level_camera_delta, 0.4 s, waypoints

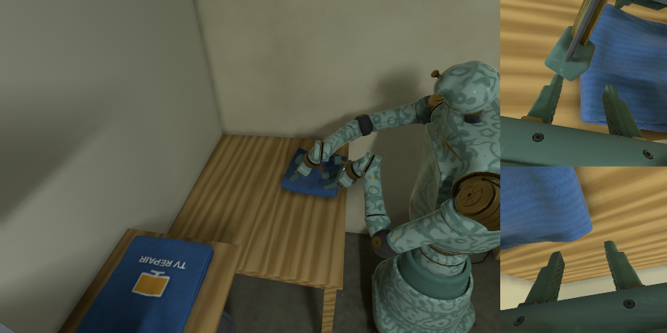R 84 927 1014, -49 81 32, -48 6 -88, 49. L 218 923 942, -61 71 36, 46 -5 89, 48. Base. Camera 1042, -8 64 76, 99 12 0

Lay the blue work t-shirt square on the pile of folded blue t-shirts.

R498517496512484497500 L507516513514486497503 B500500500
